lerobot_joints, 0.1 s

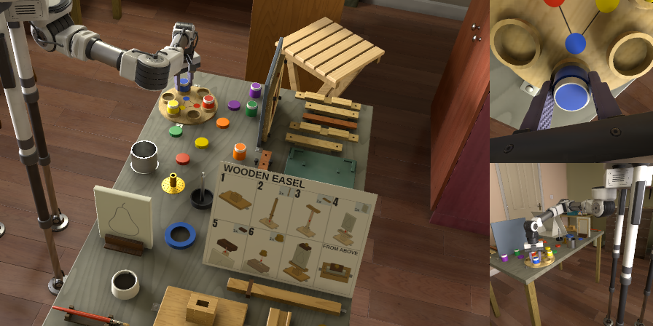R joints 46 91 -105 118 83 -77 138, 653 91 39, 1 0 -100, -91 -42 -1, 41. Torso joints 632. Base. Camera 397 -1685 1452, 20 68 -71, 98 -20 8
{"j1.pos": 45.5, "j2.pos": 90.9, "j3.pos": -104.6, "j4.pos": 118.0, "j5.pos": 83.5, "j6.pos": -76.6, "j7.pos": 138.3, "grip.pos": 38, "t1.pos": 632.3, "forward.pos": 0.0, "left.pos": 0.0, "turn_left.pos": 0.0}

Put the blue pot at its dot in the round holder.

{"j1.pos": 45.4, "j2.pos": 90.7, "j3.pos": -104.9, "j4.pos": 117.9, "j5.pos": 83.1, "j6.pos": -76.5, "j7.pos": 138.4, "grip.pos": 34, "t1.pos": 632.3, "forward.pos": -0.1, "left.pos": -0.1, "turn_left.pos": 0.0}
